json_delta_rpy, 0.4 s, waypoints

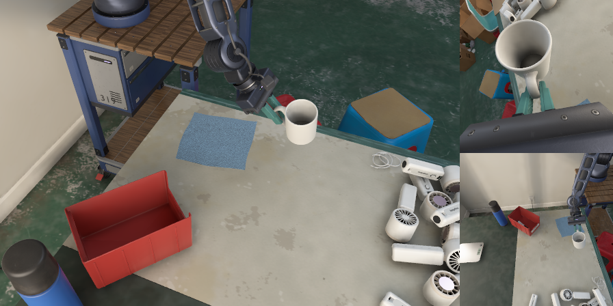R 493 620 145, -13 63 -77, 95 -14 -28, 14. Camera 1287 796 873, -63 -25 -73, -38 93 1

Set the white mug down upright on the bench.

{"arm": {"position": {"x": -6.8, "y": 18.0, "z": -66.3}, "rotation": {"roll": -2.9, "pitch": -15.3, "yaw": 10.1}, "grip": 0.00}}
